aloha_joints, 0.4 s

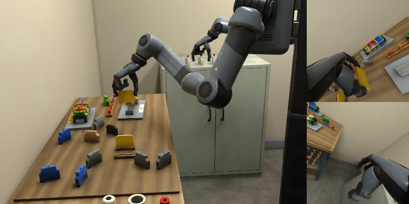R joints -28 48 21 124 50 -63 5, 419 -481 171, 0 -1 -100, 100 0 0, 47, tips 16 3 123, 27 89 125, 6 44 75, -13 40 67. L joints 14 22 -28 110 -7 -94 61, 556 199 162, 0 1 -100, -87 -49 0, 39, tips 16 -8 124, 27 -82 125, 6 -45 64, -14 -43 56. Torso joints 806. Base. Camera -36 1286 546, 38 -87 -33, -92 -38 -5
[0.249, 0.381, -0.492, 1.929, -0.122, -1.649, 1.062, 0.41, 0.016, -0.008, 0.124, 0.027, -0.082, 0.125, 0.006, -0.045, 0.064, -0.014, -0.043, 0.056, -0.495, 0.834, 0.366, 2.164, 0.881, -1.096, 0.087, 0.49, 0.016, 0.003, 0.123, 0.027, 0.089, 0.125, 0.006, 0.044, 0.075, -0.013, 0.040, 0.067, 0.806, 0.000, 0.000, 0.000]

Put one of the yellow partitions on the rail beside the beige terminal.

[0.462, 0.223, -0.627, 1.678, -0.152, -1.665, 1.183, 0.25, 0.018, -0.021, 0.123, 0.026, -0.070, 0.124, 0.006, -0.045, 0.064, -0.013, -0.043, 0.056, -0.495, 0.834, 0.365, 2.163, 0.881, -1.095, 0.087, 0.49, 0.016, 0.003, 0.123, 0.027, 0.089, 0.125, 0.006, 0.044, 0.075, -0.013, 0.040, 0.067, 0.806, 0.000, 0.000, 0.000]
